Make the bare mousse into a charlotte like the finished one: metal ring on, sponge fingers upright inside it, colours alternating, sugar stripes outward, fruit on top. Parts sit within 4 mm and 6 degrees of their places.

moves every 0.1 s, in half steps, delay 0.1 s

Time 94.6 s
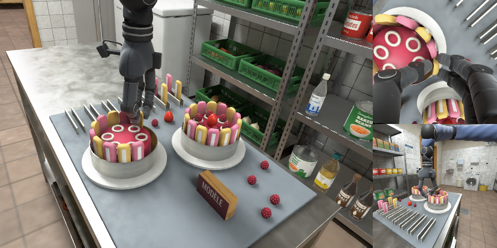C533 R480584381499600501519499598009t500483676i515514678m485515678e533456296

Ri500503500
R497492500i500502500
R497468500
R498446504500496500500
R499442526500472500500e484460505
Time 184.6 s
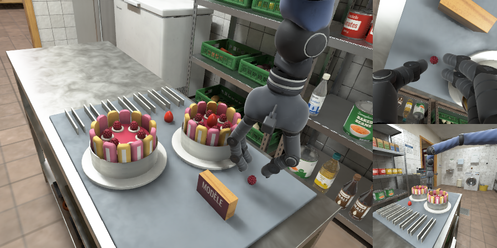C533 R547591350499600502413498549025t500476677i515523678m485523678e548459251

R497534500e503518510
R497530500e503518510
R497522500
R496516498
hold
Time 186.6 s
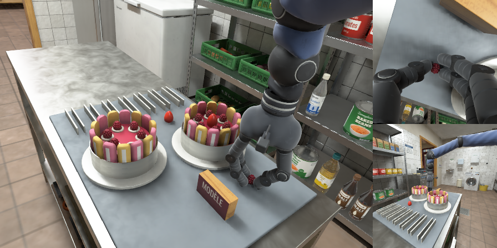C533 R547601350499600502413498549010t500483676i515513677m485518678e548464253

R490440500499510498500
R464416502500534497500e493466488
R434410505502560496500
R416424509501568494500e496484501
R412444509500568493500e496494521
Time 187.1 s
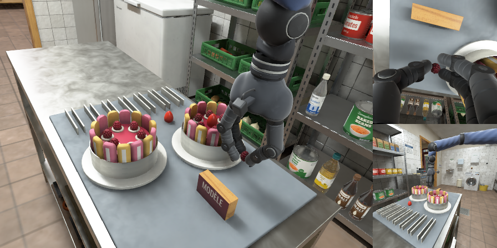C533 R535581351503600503438499579010t500484676i515513677m485518678e547456250

R408462512499566496500e493494538
R404478513498564497500e492494552
R400486511498564497500e487494562
R398490512496564495500
R398490512496564495500
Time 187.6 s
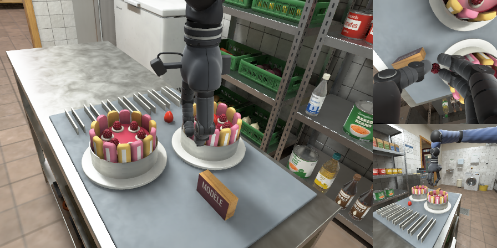C533 R509575355509600498496502600010t500484676i515513677m485518678e543453265

R399494509496564495500e472482582
R397496510496564495500e464474588
R397496513496560498500e454458588
R414498510497542500500e452448569
R441498505497520500500e461454545
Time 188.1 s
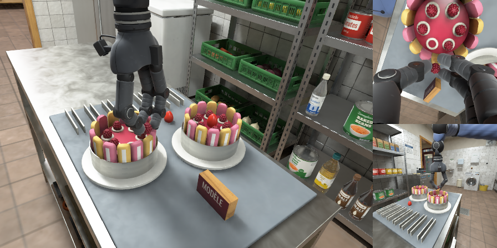C533 R483574357510599490549503587010t500484676i515513677m485518678e532442289

R468498501e482478519
Re498496501
hold
hold
R497518502501504502500
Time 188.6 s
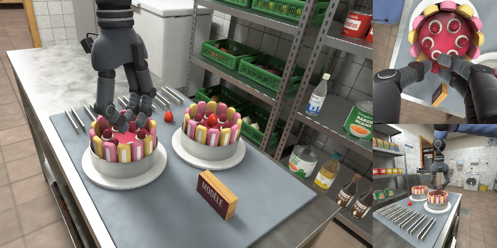C533 R479574358510599489551504586010t500484676i515513677m485518678e529439292

R495536504501506502500
R497540502500504500500e513542510
R498534501e510536510
R497524500e506528508
R497516500e505518504
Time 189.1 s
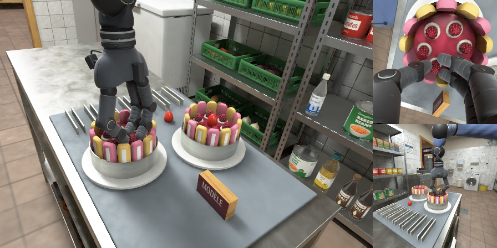C533 R479584358509599489554504584010t500484676i515513677m485518678e531448295

hold
hold
hold
Rt500502499m500495498
Rt500501500m500498500
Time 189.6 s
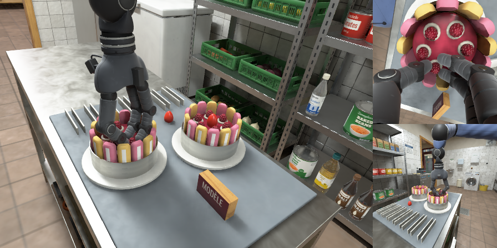C533 R479585358509599489554504584010t500483676i515513676m485518678e531448295

Rt500499500i500501500m500501500
Rt500498500i500503500m500502500
Rt500497500m500503500
Ri500503500
Rm500502500
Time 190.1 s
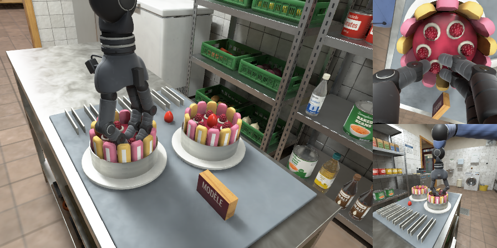C533 R479585358509599489554504584016t500480677i515516676m485520678e531448295

hold
Rm500499500
R497494500m500499500
R497486500t500498500i500502500m500501500
R497466500t500497500i500503501
R498446504500498500500i500504501
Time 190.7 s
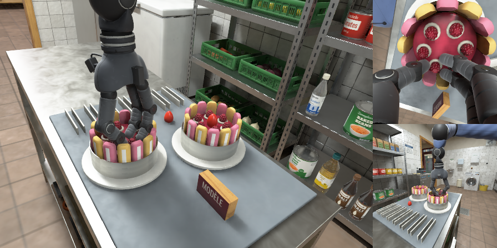C533 R479583358509599489554504584018t500479677i515518676m485521678e531446293

R507436525502492503500
R516438551506482511500t500496500i500506501m500504500e499476476
R525466579509472518500t500494500i500508501m500506500e507498482
R535496602510464523500e512526499
R539512611509458526500t500497500e509542516
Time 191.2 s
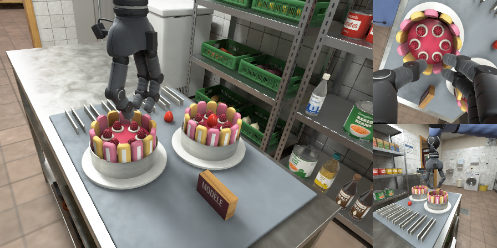C533 R483570372500600495538504592031t500473677i515526678m485526678e531443290

R538516612509458526500e503544530
R538518612508460527500e492542549
R535526609505460526500e479546571
R530544593504464522500e474552578
R522560571503472518500e473556573
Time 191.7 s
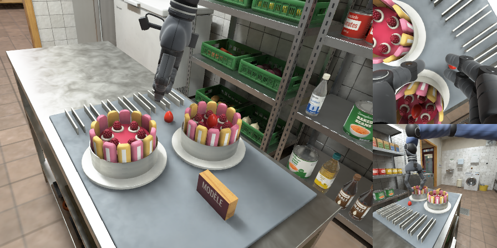C533 R494577402476597495498505600035t500471677i515528678m485528678e527454306

R510560540503486510500
R501548512
R499526498
hold
hold
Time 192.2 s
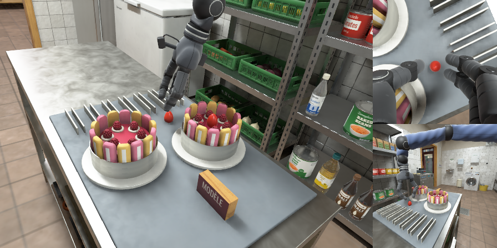C533 R497589409470595494489503599035t500471677i515528678m485528678e526462312

hold
hold
R497514500
R497530500
R497536500
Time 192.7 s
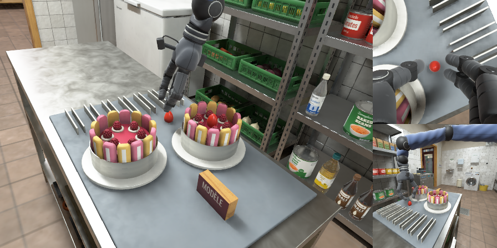C533 R497591409470595494489503599035t500471677i515528678m485528678e526464313

R497532500
R497524500e494516515
R497516500
R496506501
hold
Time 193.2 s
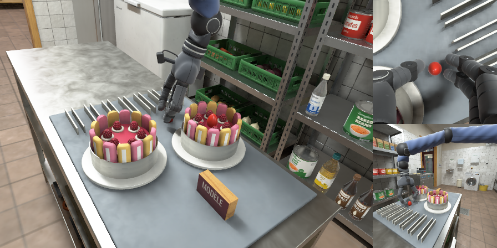C533 R497599409470595494489503599035t500471677i515528678m485528678e526468314

R497498500
Rt500504500i500496500m500495500
Rt500505500i500495500m500494500
Rt500505500i500495500m500494500
Rt500505500i500495500m500494500
Rt500505500i500495500
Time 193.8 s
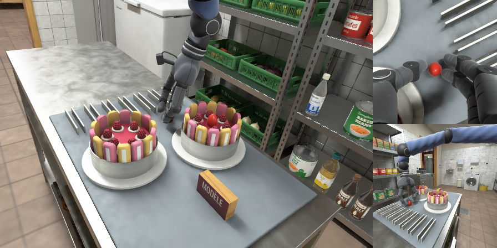C533 R497599409470595494489503599024t500476677i515523678m485522678e526468314

Rt500502499i500498499m500498499
Rt500504498i500497499m500496498
Rt500504498
Rt500504499m500495499
hold
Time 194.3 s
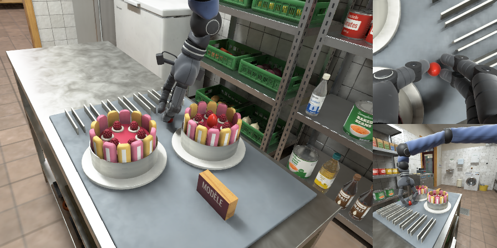C533 R497599409470595494489503599017t500479676i515518677m485520678e526468314

Ri500499500
hold
hold
R497468500m500494498
R496436498
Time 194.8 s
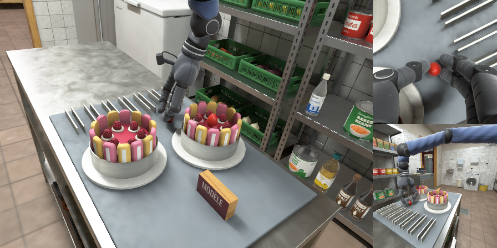C533 R497597409470595494489503599016t500480676i515517677m485520678e526466313

R494404492500498500500
R489390478500494500500e494432479
R471414442500486503500e506434458
R451450406499480506500
R445472388499478506500
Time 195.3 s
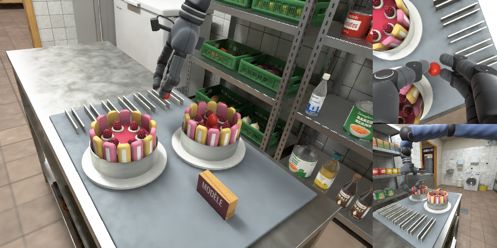C533 R491575397470595492480502598016t500480676i515517677m485519678e529450301

R446480386498476507500e528480434
R444490387498476507500e522484443
R444496394498478507500e520492450
R455500414496484505500
R468500441497490502500
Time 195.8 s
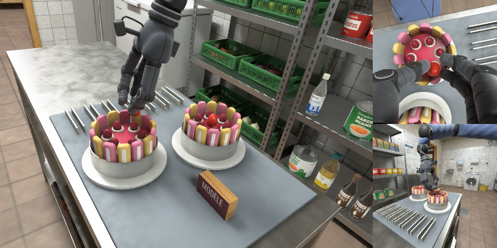C533 R476572368468594486461500592016t500480676i515517677m485519678e535446284

R483500471
R494498492
hold
R497498500498500501500
R496500498500500500500
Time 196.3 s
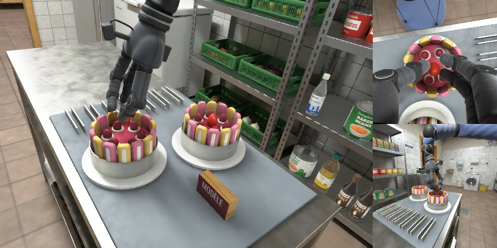C533 R475572364467593484459501591016t500480676i515517677m485519678e536446282

R495512496508502491500
R492524496515504483500
R493530498512502489500e507512492
R497532500e504518505
R498528501
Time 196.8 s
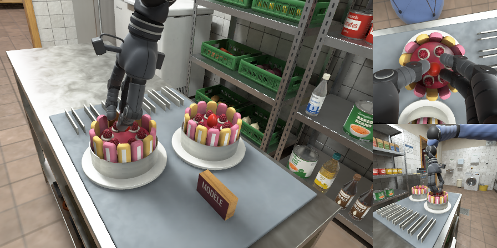C533 R474579364474596492460497592016t500480676i515517677m485519678e537448281

R498518501
R497512500
R496508498
R497504500
hold
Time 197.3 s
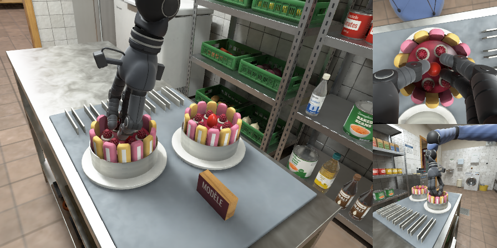C533 R474583364474596492460497592016t500480676i515518677m485519678e538451282

hold
hold
Rt500502500m500497499
Rt500499500m500500501
Rt500498500i500502500m500502500
Rt500497500i500503500m500503500
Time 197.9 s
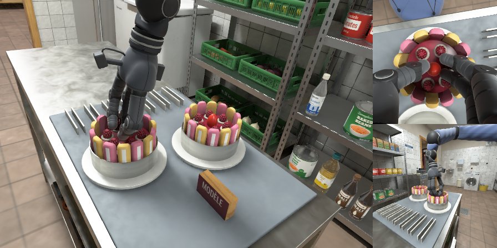C533 R474583364474596492460497592018t500479676i515518677m485520679e538451282

Ri500503500
Ri500502500
Ri500502500m500502499
Rt500499500i500502500
R497496500i500502501m500501500
R497490500
R497474500t500498500i500503500m500501500
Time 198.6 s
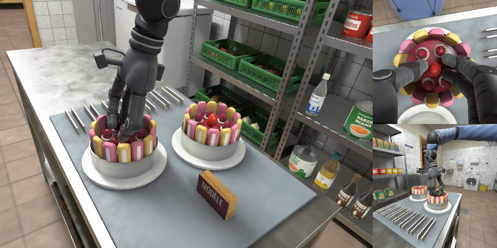C533 R474583364474596492460497592025t500476676i515523678m485524678e538451282

R497450500i500502500m500501500
R498428501502500493500e488450484
R501414502503500485500t500499500e478430487
R502404503506500478500t500491500i500509500m500509500e469418489
R505402504508500474500t500483500i500517500m500517500e460414490
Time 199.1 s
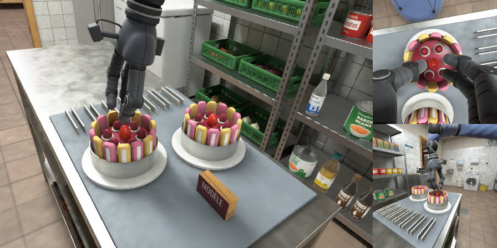C533 R475566364482598495460498592029t500474676i515525678m485525678e533435278

R506412505508500474500t500481500i500519500m500519500e460422493
R505430504504500479500e468442497
R504454505503500488500e479464499
R501480502501500494500
hold
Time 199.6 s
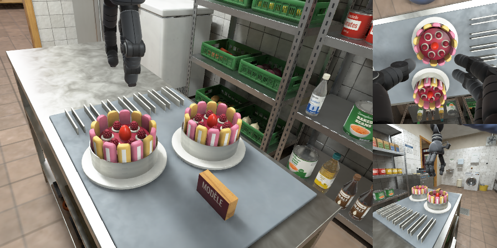C533 R478547365500600500460500592069t500453676i515545678m485545678e525420276

hold
hold
R496498501
hold
hold
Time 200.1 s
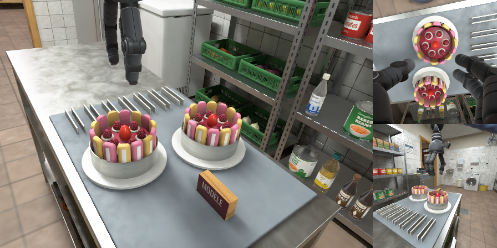C533 R478547365500600500460500592070t500453676i515545678m485545678e525420276

hold
hold
hold
hold
hold
